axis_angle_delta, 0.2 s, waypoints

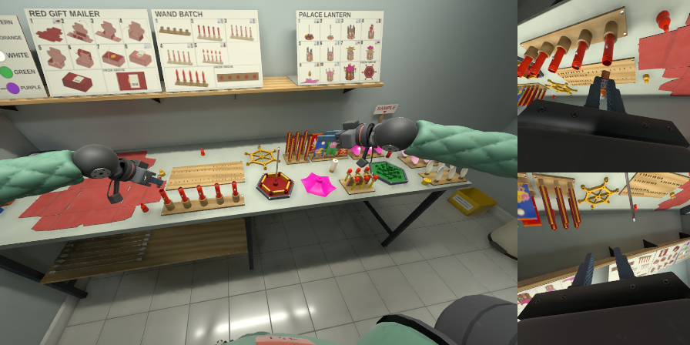R 650 -329 302, 78 46 -42, -51 86 0, 36. L 647 292 167, 47 -27 -84, 50 87 0, 12. Base. Camera 141 -13 616, 74 -11 -66, -15 -99 0

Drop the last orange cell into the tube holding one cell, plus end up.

right position: 0.0 0.0 0.0
left position: 0.1 0.0 -0.7; rotation: -0.73 0.16 0.66 0.2; gripper: 0.0
base: 0.0 0.0 0.0
